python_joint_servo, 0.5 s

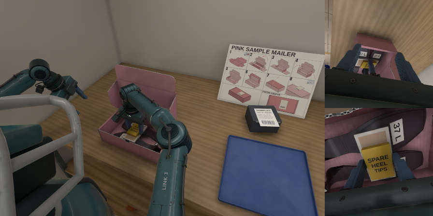R joints 101 -13 -101 51 108 -83 63, 497 131 57, 0 6 -100, 1 100 6, 54. L joints 121 77 -94 111 103 -90 -43, 426 340 192, 32 -17 -93, 94 20 29, 70. Torso joints 301. Base. Camera 21 -297 695, 66 38 -64, 45 -89 -6
right.servo_j([1.755, -0.226, -1.757, 0.895, 1.885, -1.454, 1.101])
right.gripper.move(0.054)
left.servo_j([2.111, 1.348, -1.642, 1.945, 1.800, -1.579, -0.757])
left.gripper.move(0.070)
torso.move(0.301)
base.move(0.000, 0.000, 0.000)

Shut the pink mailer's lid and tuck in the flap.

right.servo_j([1.873, -0.180, -1.753, 1.017, 1.931, -1.460, 1.180])
right.gripper.move(0.064)
left.servo_j([2.250, 1.085, -1.632, 1.993, 1.761, -1.564, -0.536])
torso.move(0.300)
